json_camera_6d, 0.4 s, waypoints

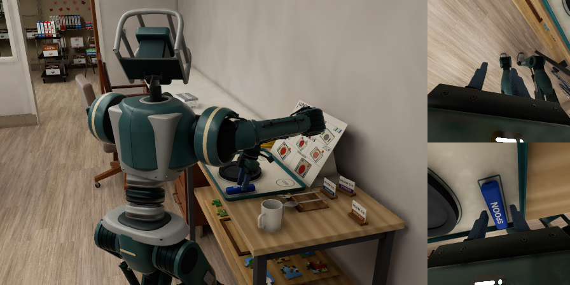R 115 172 1601, -24 94 26, 27 32 -91, 46. L -197 23 1700, 2 94 34, 72 22 -66, 46. Base. Camera 1562, -1 -94 -35
{"right": {"position": [0.115, 0.172, 1.601], "rotation": [0.934, 0.147, 0.326, 0.267, 0.319, -0.909], "gripper": 0.046}, "left": {"position": [-0.197, 0.023, 1.700], "rotation": [0.693, -0.261, 0.672, 0.721, 0.224, -0.656], "gripper": 0.046}, "base": [0.000, 0.000, 0.000]}

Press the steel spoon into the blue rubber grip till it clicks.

{"right": {"position": [0.177, 0.148, 1.558], "rotation": [0.949, 0.077, 0.306, 0.266, 0.327, -0.907], "gripper": 0.032}, "left": {"position": [-0.196, 0.023, 1.699], "rotation": [0.693, -0.261, 0.672, 0.721, 0.225, -0.656], "gripper": 0.046}, "base": [0.000, 0.000, 0.000]}
